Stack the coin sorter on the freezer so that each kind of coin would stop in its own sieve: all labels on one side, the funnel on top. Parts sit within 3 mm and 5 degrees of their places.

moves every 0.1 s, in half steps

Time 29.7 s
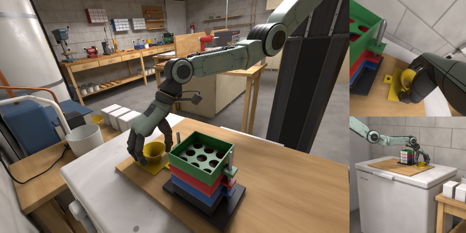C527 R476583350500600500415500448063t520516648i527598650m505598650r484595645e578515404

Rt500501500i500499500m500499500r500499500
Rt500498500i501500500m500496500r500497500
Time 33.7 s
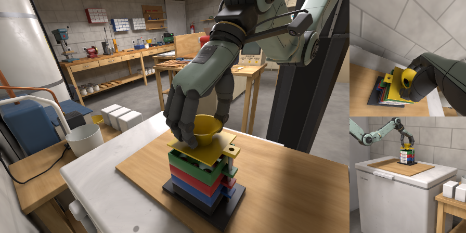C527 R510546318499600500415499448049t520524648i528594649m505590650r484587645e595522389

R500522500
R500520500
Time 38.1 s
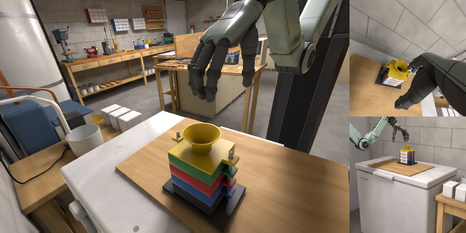C527 R527530337499600500415499448104t520494648i528618650m505618650r484618646e600531396

hold
hold
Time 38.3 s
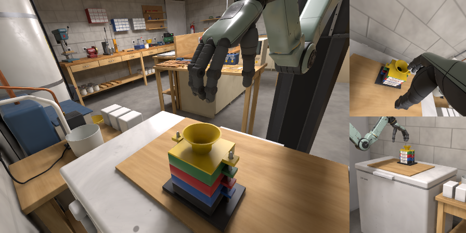C527 R527530337499600500415499448104t520494648i528618650m505618650r484618646e600531396

hold
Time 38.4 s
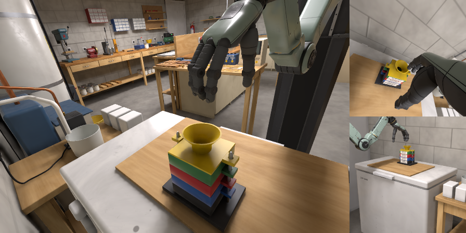C527 R527530337499600500415499448104t520494648i528618650m505618650r484618646e600531396

hold
hold
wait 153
done
